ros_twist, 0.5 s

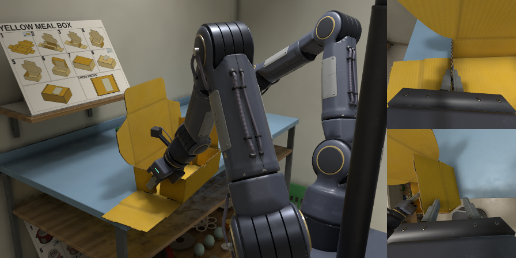R 478 -298 945, 34 52 -78, 0 -83 -56, 56. L 513 -10 858, 64 1 -77, 2 -100 0, 4. Base. Camera -161 714 1346, 56 -77 -31, -80 -59 1

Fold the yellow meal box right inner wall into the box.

right_twist: {linear: {x: 0.030, y: 0.118, z: -0.042}, angular: {x: -0.44, y: 0.18, z: 0.10}}
right_gripper: {position: 0.056}
left_twist: {linear: {x: 0.000, y: 0.000, z: 0.000}, angular: {x: 0.00, y: 0.00, z: 0.00}}
left_gripper: {position: 0.000}
cmd_vel: {linear: {x: 0.000, y: 0.000}, angular: {z: 0.000}}
